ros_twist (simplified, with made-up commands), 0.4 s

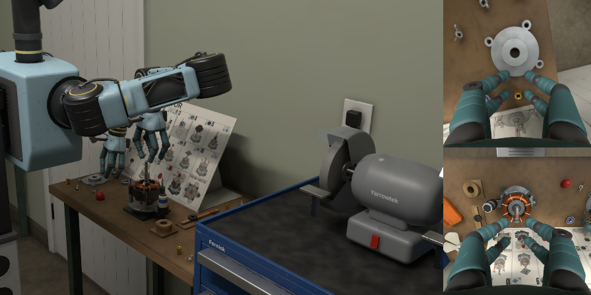R 373 -46 173, 2 1 -100, -1 100 1, 24, tips 19 -20 131, 19 20 131, -19 20 131, -19 -20 131. L 408 237 22, -20 5 -98, 26 97 0, 22, tips 18 19 131, 19 -19 131, -19 -20 131, -19 20 131. Base. Camera -509 -1252 705, 66 68 -32, 73 -68 3

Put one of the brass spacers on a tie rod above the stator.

right_twist: {linear: {x: -0.050, y: -0.143, z: 0.052}, angular: {x: -0.01, y: 0.01, z: 0.31}}
right_gripper: {position: 0.024}
right_thumb: {thumb_x: 0.000, thumb_y: 0.000, thumb_z: 0.000}
right_index: {index_x: 0.000, index_y: 0.000, index_z: 0.000}
right_middle: {middle_x: 0.000, middle_y: 0.000, middle_z: 0.000}
right_ring: {ring_x: 0.000, ring_y: 0.003, ring_z: 0.000}
left_twist: {linear: {x: 0.000, y: 0.000, z: 0.000}, angular: {x: 0.00, y: 0.00, z: 0.00}}
left_gripper: {position: 0.009}
left_thumb: {thumb_x: 0.000, thumb_y: -0.017, thumb_z: 0.000}
left_index: {index_x: 0.000, index_y: 0.020, index_z: 0.001}
left_middle: {middle_x: 0.000, middle_y: 0.016, middle_z: 0.000}
left_ring: {ring_x: 0.000, ring_y: -0.020, ring_z: 0.002}
cmd_vel: {linear: {x: 0.000, y: 0.000}, angular: {z: 0.000}}
